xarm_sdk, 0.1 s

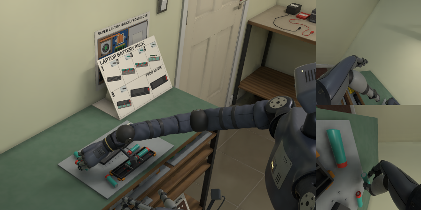R 796 -205 44, 60 -38 -70, 53 85 -1, 4, tips 15 34 124, 16 61 125, 7 44 68, -10 40 59, -21 40 54. L 550 204 315, 59 -79 -17, -80 -55 -23, 96, tips 15 12 123, 21 -106 124, 4 -106 125, -13 -107 122, -28 -104 102. Camera 554 959 1113, -2 -83 -55, -100 -1 7
right.set_servo_cartesian([795.7, -204.8, 44.0, -179.5, 45.3, 148.2])
right.set_gripper_position(34)
right.move_thumb(15.3, 33.7, 123.7)
right.move_index(15.9, 61.1, 125.3)
right.move_middle(6.5, 44.0, 67.7)
right.move_ring(-9.7, 39.9, 59.2)
right.move_little(-21.1, 39.8, 53.6)
left.set_servo_cartesian([549.6, 204.2, 314.7, -126.6, -73.7, -107.7])
left.set_gripper_position(850)
left.move_thumb(15.0, 12.0, 123.1)
left.move_index(21.1, -105.6, 124.2)
left.move_middle(4.0, -106.2, 125.3)
left.move_ring(-12.6, -106.9, 121.5)
left.move_little(-28.2, -104.4, 102.2)

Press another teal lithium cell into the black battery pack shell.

right.set_servo_cartesian([782.4, -204.5, 54.4, -179.9, 48.4, 139.5])
right.set_gripper_position(0)
right.move_thumb(16.9, 48.5, 118.5)
right.move_index(18.3, 45.8, 119.7)
right.move_middle(6.5, 43.9, 65.4)
right.move_ring(-9.8, 41.1, 57.1)
right.move_little(-20.8, 40.1, 52.2)
left.set_servo_cartesian([549.7, 204.2, 314.6, -126.6, -73.7, -107.6])
